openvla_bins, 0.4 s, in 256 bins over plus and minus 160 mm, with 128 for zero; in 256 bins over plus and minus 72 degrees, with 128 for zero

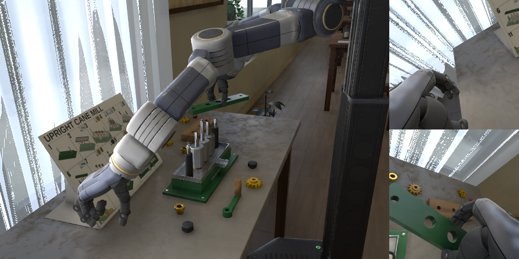R 90 -107 1377, 4 93 38, -59 -28 75, 44, tips 14 17 124, 23 76 125, 6 76 125, -10 43 56, -22 42 51. L -174 178 720, 3 93 38, 99 3 -16, 45, tips 15 -17 125, 24 -76 126, 6 -76 125, -10 -41 66, -21 -39 59. Base. Camera 622, -3 -93 -37

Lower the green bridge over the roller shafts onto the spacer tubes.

99 130 58 128 107 119 78 128 128 128 128 128 128 128 128 128 128 128 128 128 128 128 128 128 128 128 128 128 119 128 128 128 128 128 128 128 128 128 128 128 128 128 128 128 128 128 128
